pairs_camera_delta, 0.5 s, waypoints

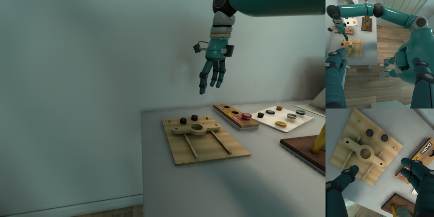R 165 -78 465, -3 88 47, 68 -32 66, 83, tips 0 -51 146, 12 49 147, -12 50 146. L -125 -368 16, 69 68 24, 9 25 -96, 126, tips 0 75 145, 12 -74 147, -12 -74 147. Base. Head -9 24. Camera 1051, 0 -91 -41

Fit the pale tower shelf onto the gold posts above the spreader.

R: position x=-40 y=+88 z=-2 rotation rx=-4.0 ry=-15.2 rz=-9.7 grip=+1 thumb thumb_x=+0 thumb_y=+0 thumb_z=+0 index index_x=+0 index_y=+0 index_z=+0 middle middle_x=+0 middle_y=+1 middle_z=+0 | L: position x=+0 y=+0 z=+0 | base forward=+0 left=+0 turn_left=+0.0
